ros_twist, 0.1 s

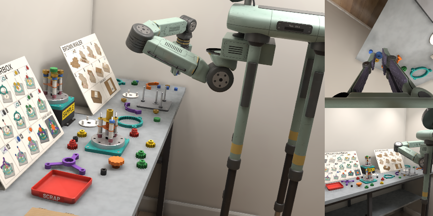R 457 -312 120, 12 -16 -98, 79 61 0, 17. Base. Camera 110 1742 600, 18 -93 -31, -97 -22 10

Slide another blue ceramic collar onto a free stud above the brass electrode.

twist: {linear: {x: 0.025, y: 0.228, z: 0.035}, angular: {x: 0.00, y: 0.04, z: 0.66}}
gripper: {position: 0.013}
cmd_vel: {linear: {x: 0.000, y: 0.000}, angular: {z: 0.00}}
